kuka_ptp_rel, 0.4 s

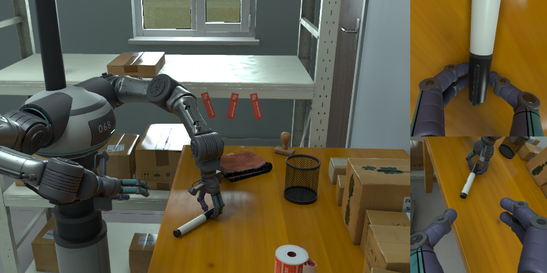R joints 163 68 5 102 -8 -51 -31, 340 -242 162, 32 80 -51, 88 -5 48, 40, tips 0 -26 96, 8 25 97, -8 25 97. L joints 104 -14 40 49 -42 -61 22, 419 -26 13, 6 -2 -100, -92 38 -7, 13, tips 0 13 96, 8 -12 97, -8 -12 97. Torso joints 194. Camera 747 -914 589, -33 87 -37, 93 36 0

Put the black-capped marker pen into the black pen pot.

R: GRIP(39.7)
L: PTP_REL {A1 2.74, A2 0.74, A3 1.38, A4 1.38, A5 -0.58, A6 -1.65, A7 0.38}
L: GRIP(0.0)
